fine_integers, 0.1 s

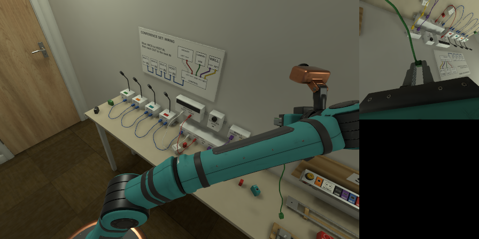R 732 -288 515, 50 57 -65, -76 65 0, 16. Base. Camera 180 -367 880, 53 54 -65, 74 -67 5
73231,-28789,51455,-9657,21054,4400,1595,0,0,0

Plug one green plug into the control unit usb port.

72998,-28688,51287,-9902,20999,4582,0,-5,-1,3
